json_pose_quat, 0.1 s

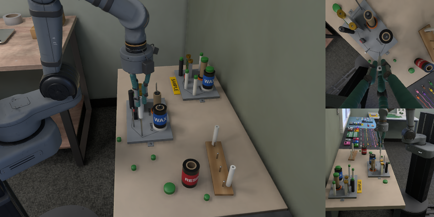R 425 -138 185, 1 0 -100, 83 -56 0, 14. Base. Camera 11 -723 718, 52 58 -62, 75 -66 0
{"arm": {"position": [0.425, -0.138, 0.185], "rotation": [0.000, 0.883, 0.469, 0.004], "gripper": 0.014}, "base": [0.000, 0.000, 0.000]}

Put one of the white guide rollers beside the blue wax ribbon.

{"arm": {"position": [0.425, -0.138, 0.177], "rotation": [0.000, 0.883, 0.470, 0.004], "gripper": 0.007}}
